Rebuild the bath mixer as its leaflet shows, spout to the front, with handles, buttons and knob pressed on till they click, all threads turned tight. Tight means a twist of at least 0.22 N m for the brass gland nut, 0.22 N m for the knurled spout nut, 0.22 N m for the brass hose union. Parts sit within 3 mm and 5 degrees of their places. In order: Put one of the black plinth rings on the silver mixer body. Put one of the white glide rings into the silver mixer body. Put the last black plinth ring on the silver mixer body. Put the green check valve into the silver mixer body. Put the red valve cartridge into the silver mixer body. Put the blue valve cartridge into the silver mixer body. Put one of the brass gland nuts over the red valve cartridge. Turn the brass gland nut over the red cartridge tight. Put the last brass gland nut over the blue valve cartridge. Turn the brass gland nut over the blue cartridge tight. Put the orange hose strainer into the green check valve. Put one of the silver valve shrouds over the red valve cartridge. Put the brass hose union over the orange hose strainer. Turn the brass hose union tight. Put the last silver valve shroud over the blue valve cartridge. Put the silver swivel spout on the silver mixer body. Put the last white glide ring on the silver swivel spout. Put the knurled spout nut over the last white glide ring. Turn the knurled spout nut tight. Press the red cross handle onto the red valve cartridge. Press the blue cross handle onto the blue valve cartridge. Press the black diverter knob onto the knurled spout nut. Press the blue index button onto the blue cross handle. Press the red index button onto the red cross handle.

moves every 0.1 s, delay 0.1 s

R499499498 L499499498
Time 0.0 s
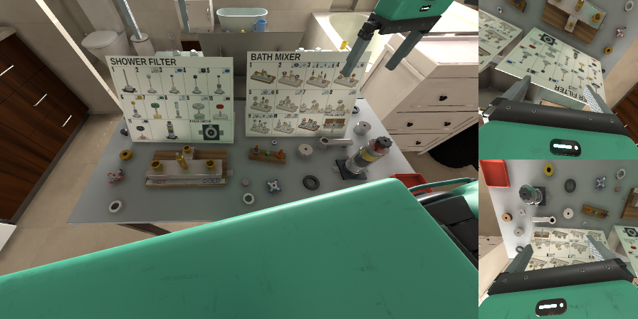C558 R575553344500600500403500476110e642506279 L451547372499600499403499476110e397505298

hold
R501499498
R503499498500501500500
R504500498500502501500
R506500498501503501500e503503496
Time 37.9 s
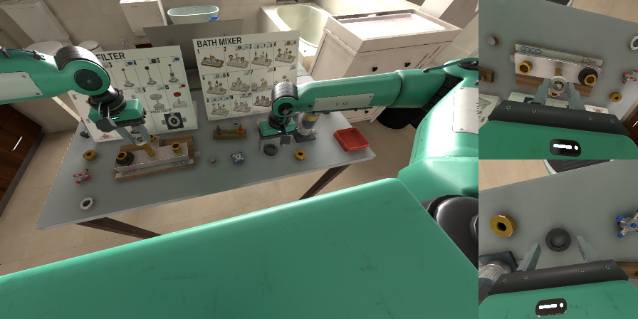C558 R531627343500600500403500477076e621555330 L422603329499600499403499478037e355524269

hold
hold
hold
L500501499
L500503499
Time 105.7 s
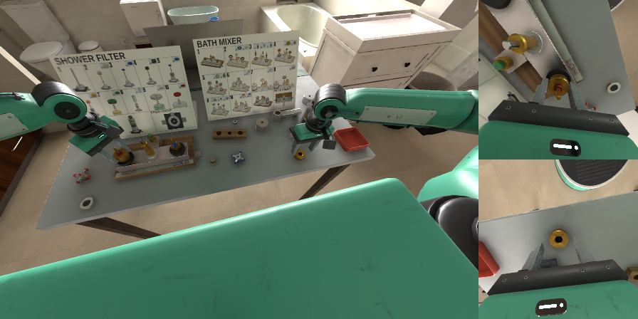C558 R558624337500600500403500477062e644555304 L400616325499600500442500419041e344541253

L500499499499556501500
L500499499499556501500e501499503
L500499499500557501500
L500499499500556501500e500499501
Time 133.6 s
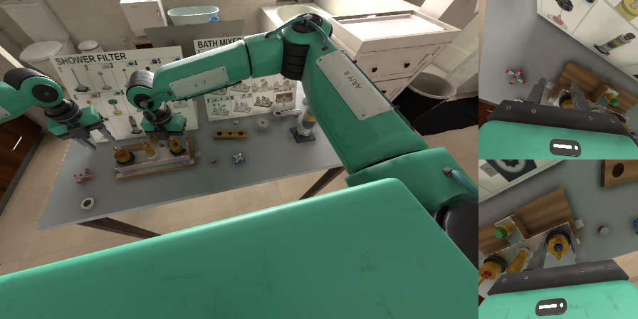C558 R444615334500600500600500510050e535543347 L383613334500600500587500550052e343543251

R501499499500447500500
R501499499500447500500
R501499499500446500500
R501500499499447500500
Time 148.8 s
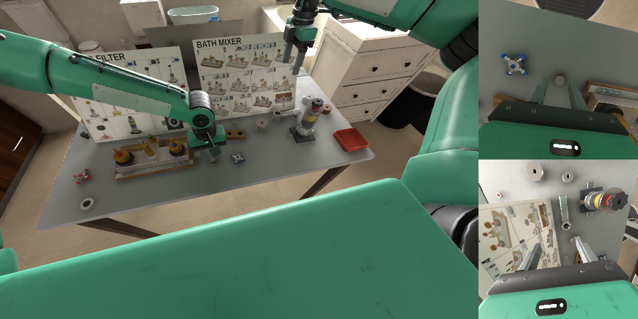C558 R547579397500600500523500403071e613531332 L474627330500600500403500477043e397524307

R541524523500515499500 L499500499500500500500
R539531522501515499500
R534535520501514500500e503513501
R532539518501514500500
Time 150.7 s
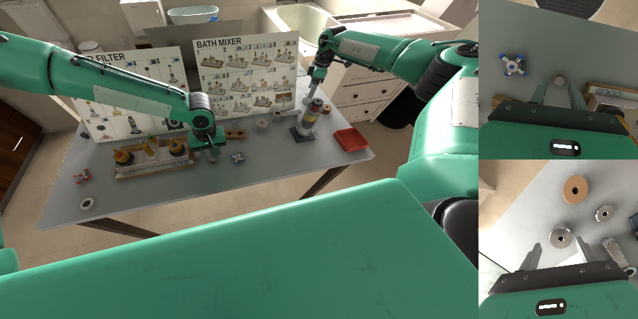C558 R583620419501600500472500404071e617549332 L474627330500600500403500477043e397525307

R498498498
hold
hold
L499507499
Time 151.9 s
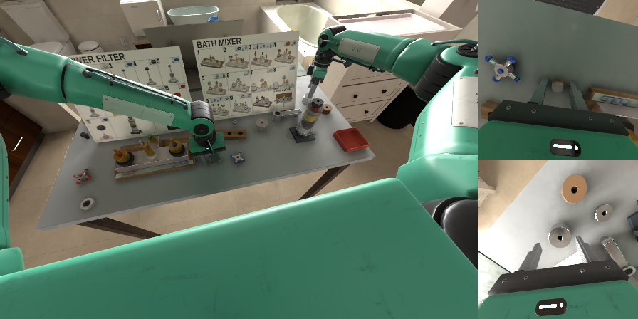C558 R583620419501600500472500404071e617549332 L473634330500600500403500477040e397529309

L499499499500500500460
L500499499
hold
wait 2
L498488499
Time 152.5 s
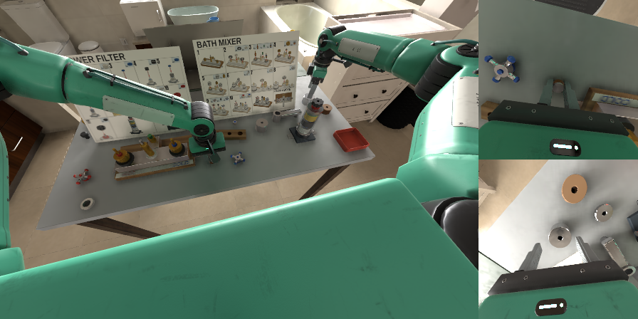C558 R583620419501600500472500404071e617549332 L473634330500600500403500477022e397529309

L495475500e493485492
L486463502e484479485
L477457504e476479479
L471455506500500499500e472480475
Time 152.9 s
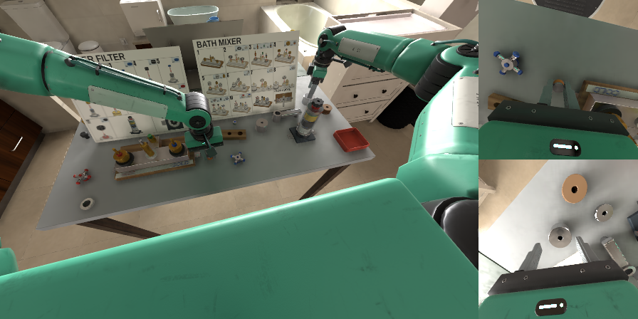C558 R583620418500600500472500404071e617549332 L470623331500600500403500477022e390521303

L470455507
L469456507
L468456507500500501500
L465461508
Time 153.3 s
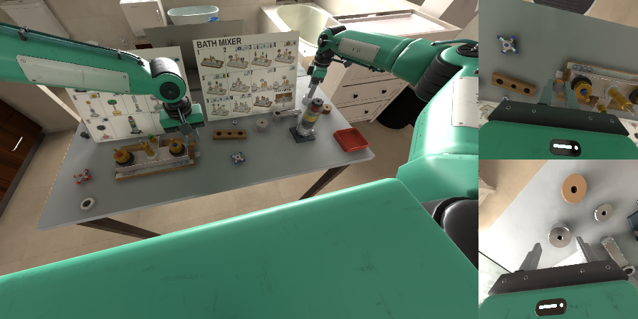C558 R583620419501600500472500404071e617549332 L457604335501600500403501477022e379514291

L460468509e478493475
L454483511e477501477
L451499512e477510481
L451514513e478517486
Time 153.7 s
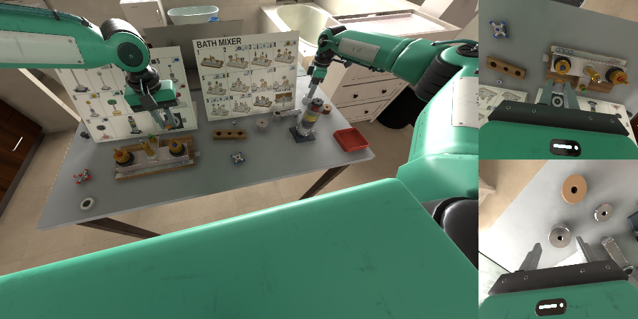C558 R583619419500600500472500404071e617549332 L442593339500600500403500477022e371512283

L454523512e481519490
L459528510e484520493
L464529508e488519496
L477525505
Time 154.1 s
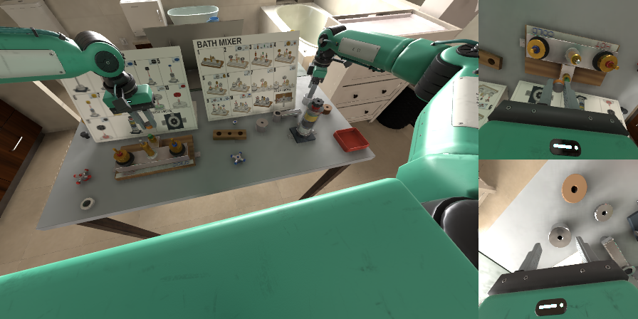C558 R583619419501600500472500404071e617549332 L423602344501600500403500477022e363520277

L492519502
L499510500
hold
L500499498
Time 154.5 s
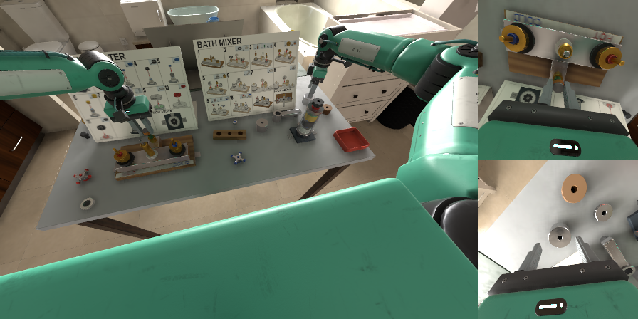C558 R583619419501600500472500404071e617549332 L417611346500600500403500477022e361525277

hold
hold
hold
hold
hold
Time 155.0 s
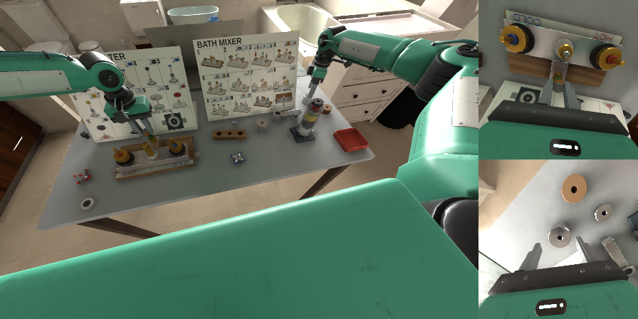C558 R583619419501600500472500404071e617549332 L417610345500600500403500477022e360525277

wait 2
L500501500
L500503500
L500505500
L500505500
L500505499
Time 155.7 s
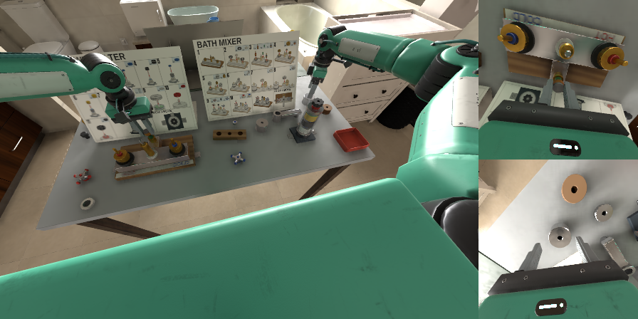C558 R583619419501600500472500404071e617549332 L418612346500600500403500477022e361526278

L500505499
L500505499
L500504499
L500504499
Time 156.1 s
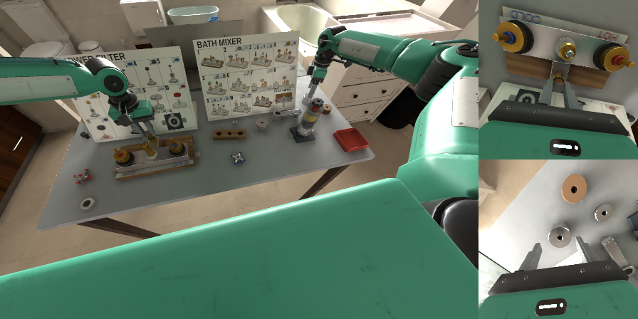C558 R583619419501600500472500404071e617549332 L418615346500600500403500477022e361527279

L500505498
L500505499
L499504499
L499502499
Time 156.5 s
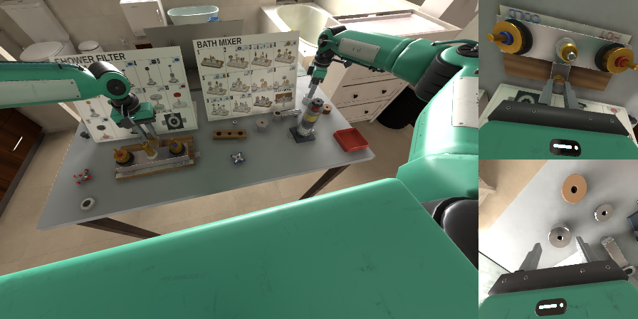C558 R583619419501600500472500404071e617549332 L418616346500600500403500477022e361528279

L500499499
L499499499
hold
hold
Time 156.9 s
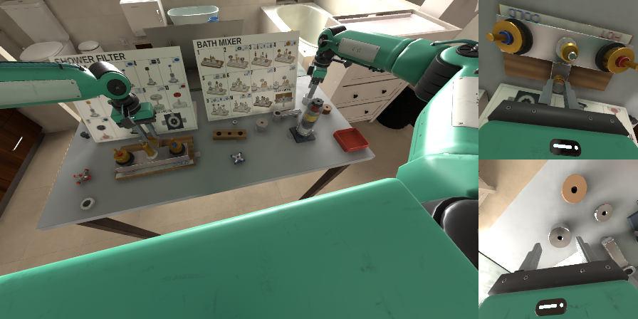C558 R583620419501600500472500404071e617549332 L418616346500600500403500477022e361528279

hold
hold
R501504496
R503510493
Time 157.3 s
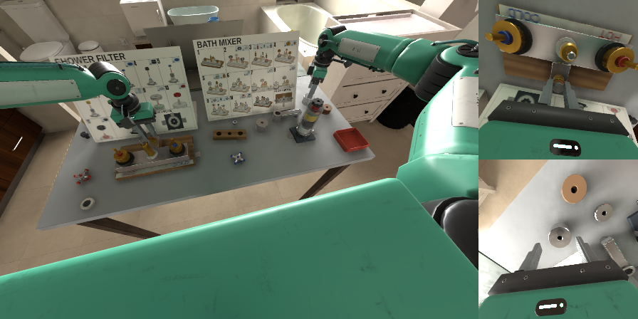C558 R583620418501600500472500404071e617550332 L418616346500600500403500477022e361528279

R503516494500500501500
R501519497
R500517499
R499512499
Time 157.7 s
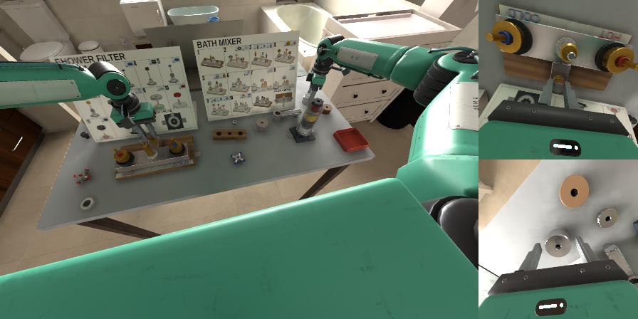C558 R584628417500600500472500404071e618553332 L418616346500600500403500477022e361528279

R499505499
hold
hold
R500499498500500500460
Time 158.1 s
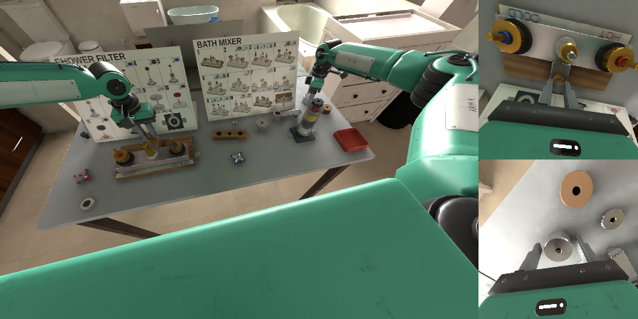C558 R584630417500600500472500404071e618554332 L418616346500600500403500477022e361528279

R500499499500500500460
R499499499500500500460
R499498499500500499460
R499498498500500499490
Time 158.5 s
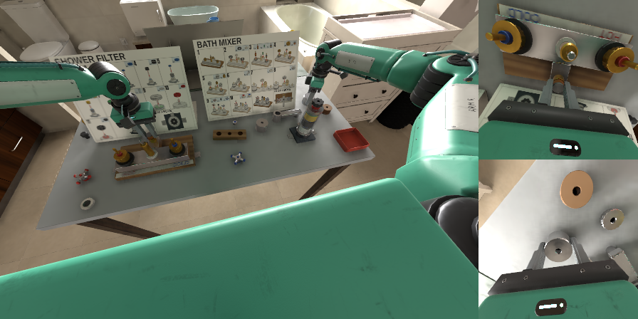C558 R584630417500600500472500404050e618554332 L418616346500600500403500477022e361528279

R500498498500500500490
R500498499500500500490
hold
hold
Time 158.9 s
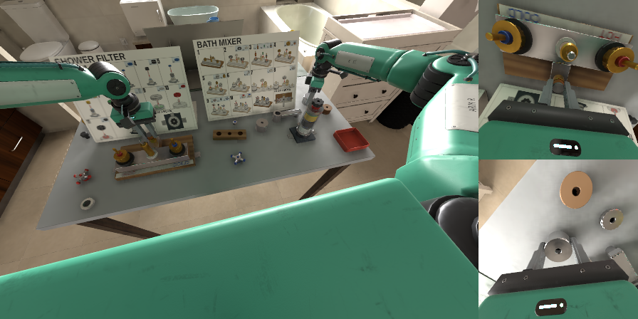C558 R584630417500600500472500404050e618554332 L418616346500600500403500477022e361528279

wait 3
L500500498500500501511
hold
L500499499500500500500
hold
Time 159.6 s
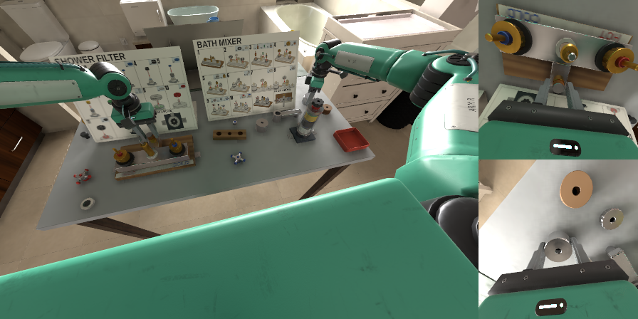C558 R584630417500600500472500404050e618554332 L418617346499600500403499477033e361528279

R499492498 L499495499
R498480498501500501500 L499489499
R496467496501490501500 L500480498
R493458492500472500500 L500471498
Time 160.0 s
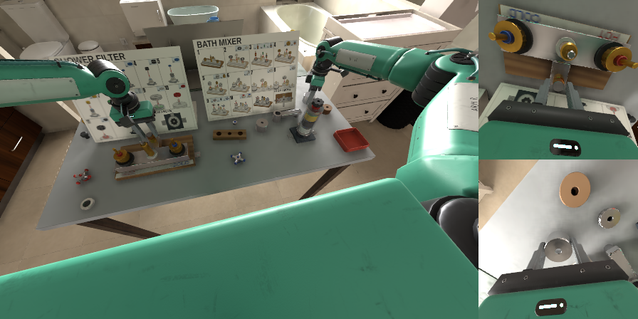C558 R584626417500600500472500404050e618552331 L418615346500600500403500477033e361527279

R491453490500459500500 L500471498
R488452489500454500500 L499480498
R487453489500454500500e500482498 L499489499e502495500
R488453489500453500500 L499495500e503496502
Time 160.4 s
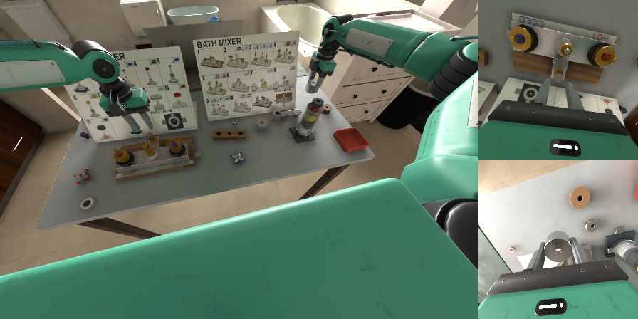C558 R580608414499600501524501403050e621546329 L418604346500600500403500477033e360523277

R488453489499454500500
R488453488499454500500
R488452488500454500500
R488452488500454500500
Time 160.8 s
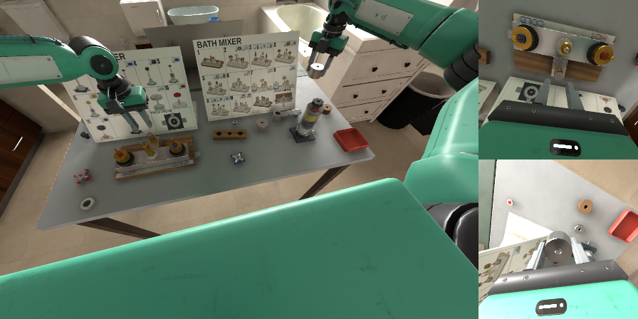C558 R575588409499600500580501440050e621539327 L418603346500600500403500477033e361522276

R488452489500454500500
R488453489500454500500e491482502
R488454489500454500500
R488454488500453500500
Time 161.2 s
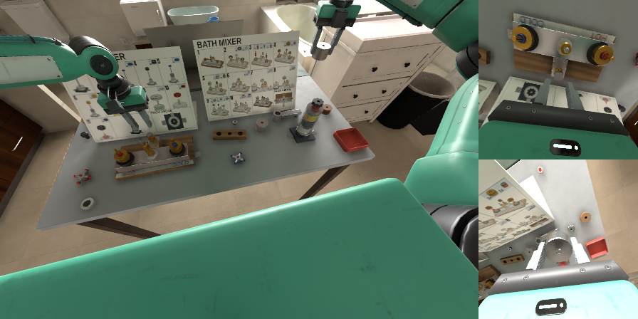C558 R571568405499600500600500504050e620532327 L418603346500600500403500477033e361522276

R488462488500454500500
R487473488500454500500
R487486488500454500500
R488500488500454500500e498500502
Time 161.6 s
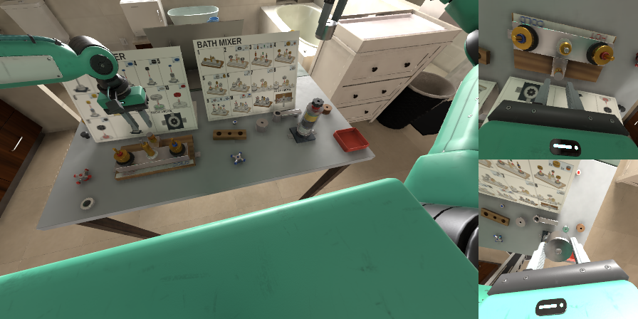C558 R566553400500600501575500567050e617527328 L418603346500600500403500477033e361522276

R488514488500454500500
R487526488500454500500
R487535488500454500500
R487542488500453500500
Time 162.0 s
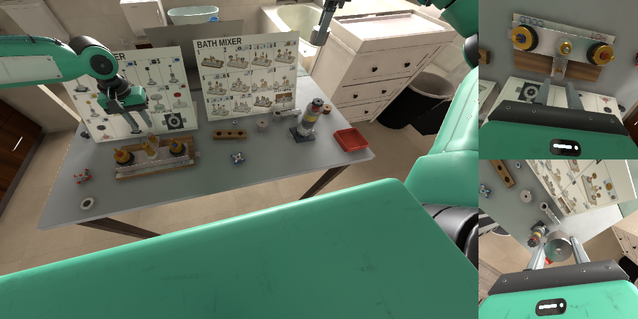C558 R560558396500600501517499599050e619530327 L418603346500600500403500477033e361522276

R487544488500454500500e505518501
R487545487499454500500e504517501
R486544487499454500500e502518502
R486544487500454501500e502519502
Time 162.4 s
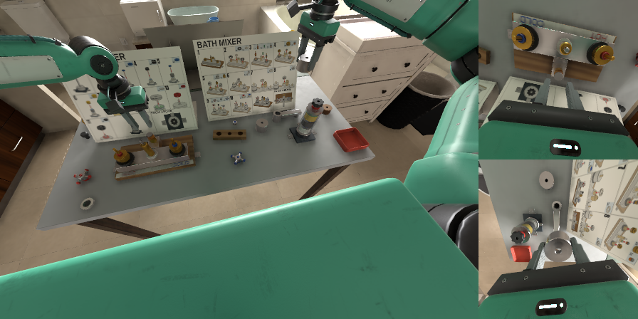C558 R554579390500600500443500582050e622540327 L418603346500600500403500477033e361522276

R487544488500454501500e500518503
R488544488500454500500e498516504
R487543488500455500500
R487542488500455500500
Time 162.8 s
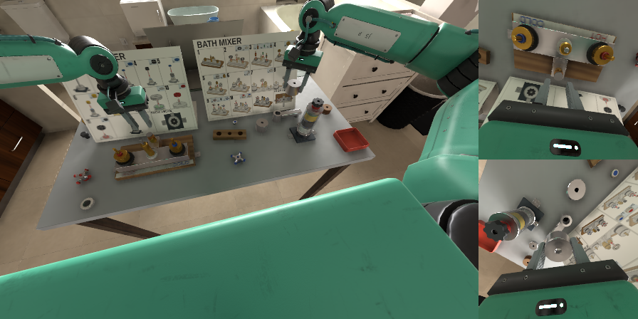C558 R548598386500600500404500528050e622547328 L418603346500600500403500477033e361522276

R489536489500462500500
R492525492500473500500
R496514495500484500500 L500499498
R498505497
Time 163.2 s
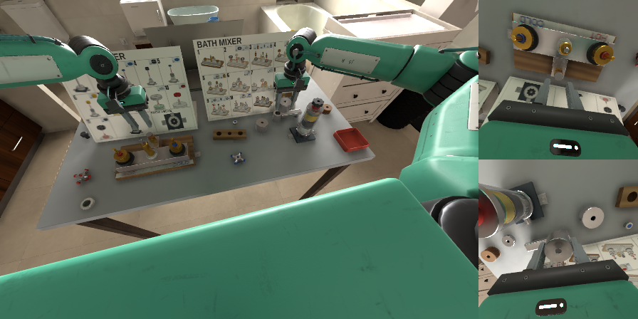C558 R545611382500600500402500482050e622551329 L418603346500600500403500477033e361522276

hold
R500498499501500500500
hold
hold
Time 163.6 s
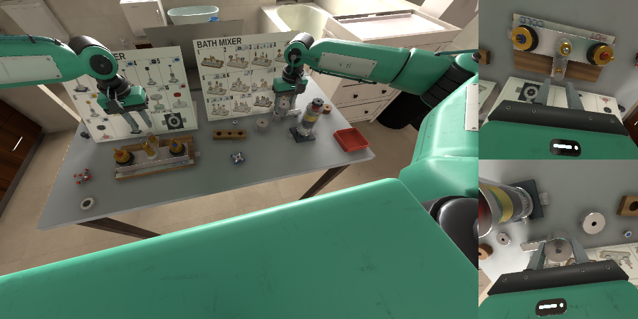C558 R544613382500600501403500476050e622552329 L418603346500600500403500477033e361522276

hold
hold
R501499499
hold
hold
R500499499
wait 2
B500506498
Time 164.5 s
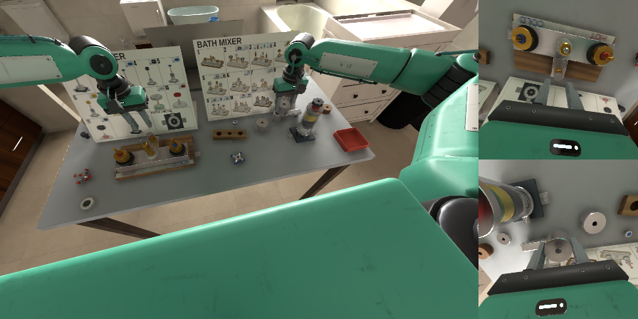C558 R545613382500600501403500476050e622552329 L418603346500600500403500477033e361522276

B500515495
R498498499500500500500 B501526491
B501537488
B501546485
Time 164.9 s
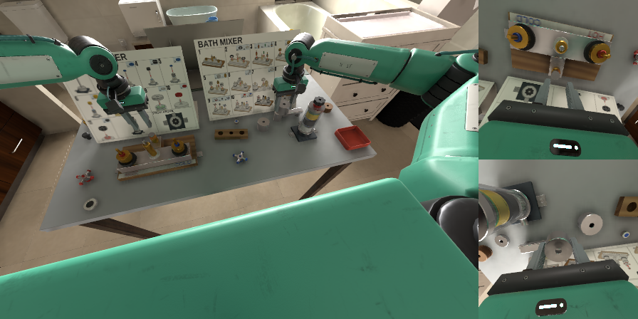C558 R544613382499600500403499476050e619552328 L417603346499600500403499477033e357522276

B501554482
B502560479
B503566477
B503568477
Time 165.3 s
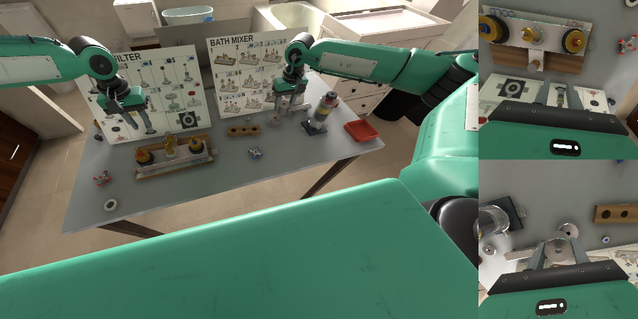C558 R544613382499600501403500476050e618552327 L418603346499600500403499477033e357522277

B502569477
B502569477
B502566478
B502561480
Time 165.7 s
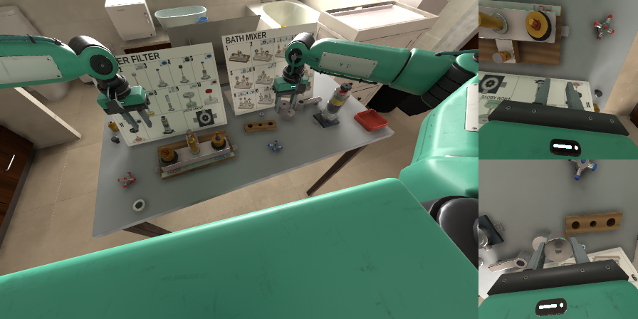C558 R545613382500600501403500476050e619552328 L418603346500600500403500477033e358522277

B502554482
B502546484
B501537488
B500526491
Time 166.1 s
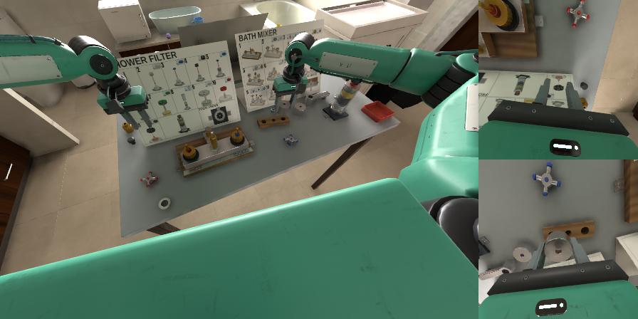C558 R545613382500600501403500476050e623552329 L418603346500600500403500477033e362522277

B500516495
hold
hold
hold
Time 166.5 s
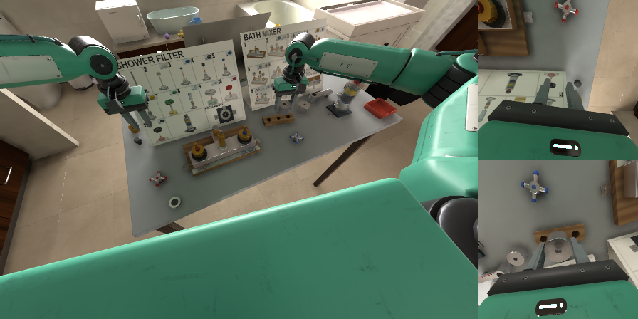C558 R545613382500600501403500476050e623552329 L418603346500600500403500477033e362522277

hold
hold
R490492493500499500500 L488501502501507500521
R480486486 L476503507502515500500
